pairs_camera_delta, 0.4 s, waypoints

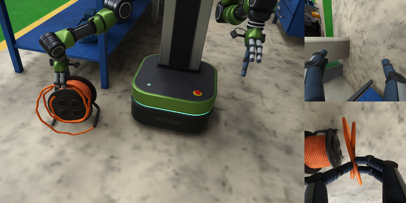R -408 -72 1171, -7 84 53, 1 53 -84, 5, tips 0 -13 128, 12 7 129, -12 12 129. L 352 -128 920, -20 96 -20, 8 23 97, 126, tips 0 75 145, 12 -74 147, -12 -74 147. Camera 1042, 7 -79 -61

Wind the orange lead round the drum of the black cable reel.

R: position x=+6 y=-17 z=+74 rotation rx=+1.3 ry=-1.4 rz=+0.8 grip=-5 thumb thumb_x=+0 thumb_y=+18 thumb_z=-13 index index_x=+0 index_y=-13 index_z=-8 middle middle_x=+0 middle_y=-13 middle_z=-7 | L: position x=+0 y=+0 z=+0
